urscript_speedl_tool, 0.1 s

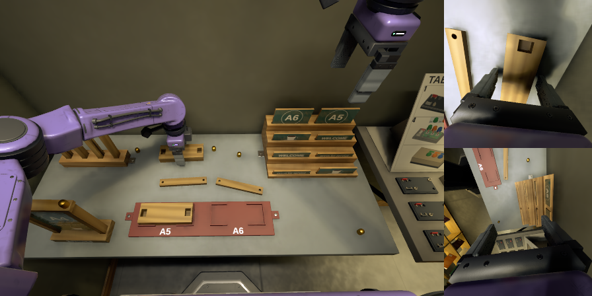R 240 257 347, 0 100 0, -1 0 100, 94. L -144 635 438, 0 100 0, -5 0 100, 80. Head -1 54. Camera 657, 0 81 58, 100 0 0

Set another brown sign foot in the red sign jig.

speedl(in_tool([0.000, 0.000, 0.000, 0.00, 0.00, 0.00]), a=5) # right
rq_move(0) # right
speedl(in_tool([0.000, 0.001, 0.000, 0.05, 0.01, 0.00]), a=5) # left
rq_move(145) # left
set_head([0.00, 0.00])
